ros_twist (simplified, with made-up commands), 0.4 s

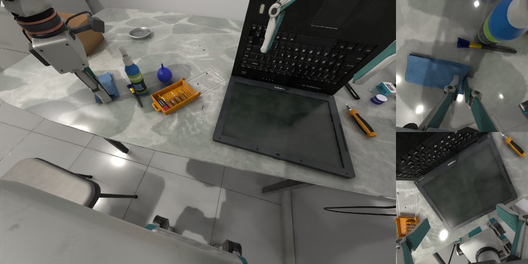R 600 -111 174, 0 0 -100, -34 -94 0, 144. L 545 388 18, 3 4 -100, -70 -72 -5, 13. Camera 327 18 320, 48 14 -87, 27 -96 0

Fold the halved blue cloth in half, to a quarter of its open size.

right_twist: {linear: {x: 0.000, y: 0.000, z: 0.000}, angular: {x: 0.00, y: 0.00, z: 0.00}}
right_gripper: {position: 0.144}
left_twist: {linear: {x: 0.011, y: 0.012, z: -0.004}, angular: {x: 0.01, y: -0.01, z: 0.00}}
left_gripper: {position: 0.007}
